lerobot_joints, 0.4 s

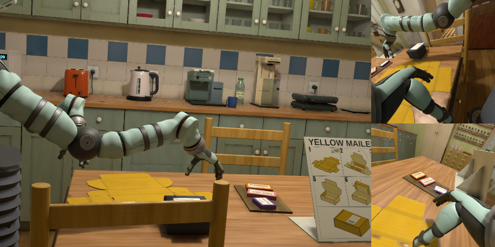R joints 58 20 6 55 47 -78 47, 712 -238 107, 5 42 -90, 96 -27 -8, 81, tips 13 -9 103, 18 88 104, 3 88 105. L joints 44 31 -46 120 86 -87 55, 340 -26 113, -39 -19 -90, -58 81 8, 81, tips 13 9 103, 18 -88 104, 3 -88 105. Torso joints 221. Base. Camera 76 -1449 460, 42 90 -14, 91 -41 8
{"right_j1.pos": 57.7, "right_j2.pos": 19.6, "right_j3.pos": 5.8, "right_j4.pos": 55.1, "right_j5.pos": 47.4, "right_j6.pos": -78.3, "right_j7.pos": 47.0, "right_grip.pos": 100, "right_thumb_x.pos": 12.7, "right_thumb_y.pos": -9.3, "right_thumb_z.pos": 103.3, "right_index_x.pos": 17.8, "right_index_y.pos": 87.9, "right_index_z.pos": 104.3, "right_middle_x.pos": 3.4, "right_middle_y.pos": 88.0, "right_middle_z.pos": 105.2, "left_j1.pos": 44.5, "left_j2.pos": 31.4, "left_j3.pos": -46.1, "left_j4.pos": 120.4, "left_j5.pos": 85.7, "left_j6.pos": -87.1, "left_j7.pos": 54.8, "left_grip.pos": 100, "left_thumb_x.pos": 12.8, "left_thumb_y.pos": 9.3, "left_thumb_z.pos": 103.3, "left_index_x.pos": 17.8, "left_index_y.pos": -88.0, "left_index_z.pos": 104.3, "left_middle_x.pos": 3.5, "left_middle_y.pos": -88.0, "left_middle_z.pos": 105.2, "t1.pos": 221.0, "forward.pos": 0.0, "left.pos": 0.0, "turn_left.pos": 0.0}

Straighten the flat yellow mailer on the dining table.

{"right_j1.pos": 57.2, "right_j2.pos": 20.1, "right_j3.pos": 7.2, "right_j4.pos": 64.0, "right_j5.pos": 49.0, "right_j6.pos": -84.9, "right_j7.pos": 51.1, "right_grip.pos": 100, "right_thumb_x.pos": 12.6, "right_thumb_y.pos": -9.3, "right_thumb_z.pos": 103.3, "right_index_x.pos": 17.8, "right_index_y.pos": 88.0, "right_index_z.pos": 104.3, "right_middle_x.pos": 3.4, "right_middle_y.pos": 88.6, "right_middle_z.pos": 105.3, "left_j1.pos": 51.4, "left_j2.pos": 36.2, "left_j3.pos": -50.2, "left_j4.pos": 124.9, "left_j5.pos": 84.7, "left_j6.pos": -82.8, "left_j7.pos": 59.9, "left_grip.pos": 100, "left_thumb_x.pos": 12.7, "left_thumb_y.pos": 9.3, "left_thumb_z.pos": 103.3, "left_index_x.pos": 17.8, "left_index_y.pos": -88.1, "left_index_z.pos": 104.2, "left_middle_x.pos": 3.5, "left_middle_y.pos": -88.5, "left_middle_z.pos": 105.2, "t1.pos": 179.3, "forward.pos": -0.1, "left.pos": 0.1, "turn_left.pos": 0.0}
